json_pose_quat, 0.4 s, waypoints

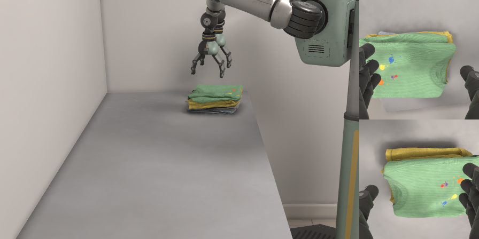R 642 -186 200, 3 4 -100, -95 -32 -4, 114, tips 0 -67 145, 23 65 147, 0 65 147, -23 65 147. L 584 -7 201, 4 -1 -100, 95 31 4, 113, tips 0 67 145, 23 -65 147, 0 -63 147, -23 -63 147. Base. Camera -515 1925 763, 52 -79 -33, -84 -54 -3
{"right": {"position": [0.642, -0.186, 0.200], "rotation": [0.022, -0.812, 0.583, 0.000], "gripper": 0.114, "thumb": [0.000, -0.067, 0.145], "index": [0.023, 0.065, 0.147], "middle": [0.000, 0.065, 0.147], "ring": [-0.023, 0.065, 0.147]}, "left": {"position": [0.584, -0.007, 0.201], "rotation": [0.019, 0.587, 0.809, 0.009], "gripper": 0.113, "thumb": [0.000, 0.067, 0.145], "index": [0.023, -0.065, 0.147], "middle": [0.000, -0.063, 0.147], "ring": [-0.023, -0.063, 0.147]}, "base": [0.000, 0.000, 0.000]}

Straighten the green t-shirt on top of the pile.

{"right": {"position": [0.642, -0.169, 0.160], "rotation": [0.018, -0.812, 0.583, 0.009], "gripper": 0.094, "thumb": [0.000, -0.054, 0.145], "index": [0.023, 0.057, 0.147], "middle": [0.000, 0.058, 0.147], "ring": [-0.023, 0.057, 0.147]}, "left": {"position": [0.594, -0.016, 0.162], "rotation": [0.026, 0.586, 0.810, 0.001], "gripper": 0.092, "thumb": [0.000, 0.055, 0.145], "index": [0.023, -0.057, 0.147], "middle": [0.000, -0.053, 0.147], "ring": [-0.023, -0.057, 0.147]}}
